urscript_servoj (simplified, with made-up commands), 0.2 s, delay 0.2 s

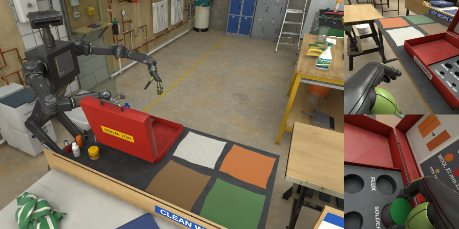R joints 71 37 -84 90 38 -90 101, 573 -232 75, 1 2 -100, 70 -71 0, 43, tips 15 17 124, 24 74 126, 6 74 125, -10 42 56, -22 41 51. L joints 75 39 -79 55 120 -51 -5, 642 189 149, -19 -58 -79, -96 29 2, 96, tips 15 12 123, 21 -106 124, 4 -106 125, -13 -107 122, -28 -104 102. Torso joints 430. Base. Camera 1242 -1271 996, -24 79 -56, 95 30 1
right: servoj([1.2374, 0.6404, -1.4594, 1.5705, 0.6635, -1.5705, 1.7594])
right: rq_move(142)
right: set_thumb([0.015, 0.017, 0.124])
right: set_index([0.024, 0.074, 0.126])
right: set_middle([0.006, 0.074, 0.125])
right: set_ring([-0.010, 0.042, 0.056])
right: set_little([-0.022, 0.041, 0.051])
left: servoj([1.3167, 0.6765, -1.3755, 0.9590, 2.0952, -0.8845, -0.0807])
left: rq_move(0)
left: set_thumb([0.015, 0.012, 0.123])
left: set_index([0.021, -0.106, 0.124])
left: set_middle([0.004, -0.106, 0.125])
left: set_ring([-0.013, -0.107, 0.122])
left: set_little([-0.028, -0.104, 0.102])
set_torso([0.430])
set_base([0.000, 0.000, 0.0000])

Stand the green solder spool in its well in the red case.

right: servoj([1.2233, 0.6372, -1.4622, 1.5635, 0.6520, -1.5596, 1.7655])
right: rq_move(181)
right: set_thumb([0.016, 0.034, 0.121])
right: set_index([0.023, 0.066, 0.124])
right: set_middle([0.006, 0.066, 0.123])
right: set_little([-0.021, 0.041, 0.051])
left: servoj([1.3166, 0.6773, -1.3755, 0.9603, 2.0950, -0.8840, -0.0804])
set_base([0.000, 0.000, 0.0003])
